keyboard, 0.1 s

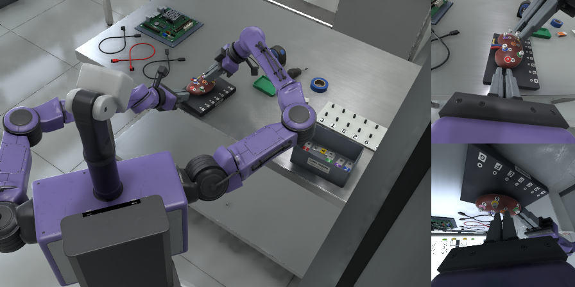R 19 1027 1180, -63 78 6, -3 6 -100, 8. L -66 1072 1132, 60 50 63, 72 0 -69, 8. Camera 1913, 3 76 65, 100 -4 0

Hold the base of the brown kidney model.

R> f1 x8
